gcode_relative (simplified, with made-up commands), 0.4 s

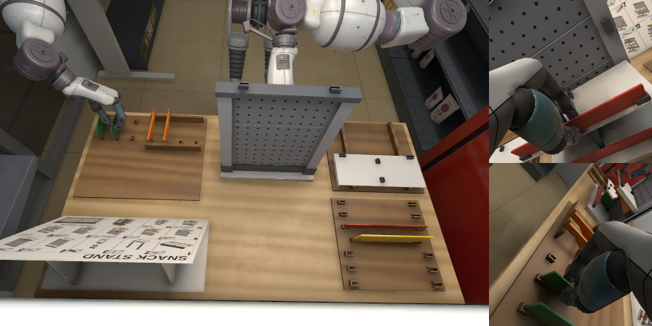R 570 -484 915, 26 4 -96, -2 100 3, 1, tips 21 46 154, 30 67 155, 5 67 155. L 587 22 1033, 18 1 -98, -98 -6 -18, 8, tips 21 -43 153, 30 -71 154, 5 -73 154. Base. Camera 1081 -80 1639, -46 3 -89, -1 100 4

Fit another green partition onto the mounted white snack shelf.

T1 G91 G1 X0.1 Y0.1 Z11.0 A0.0 B0.0 C0.0 S0.0
T1 M100 (thumb) 2.0 12.1 -4.4
T1 M100 (index) 0.0 -7.5 -2.8
T1 M100 (middle) 0.9 -3.5 -0.9
T2 G91 G1 X0.1 Y1.0 Z10.8 A0.0 B0.0 C0.0 S12.3
T2 M100 (index) 0.0 -1.2 0.0
T2 M100 (middle) 0.0 -1.0 -0.1
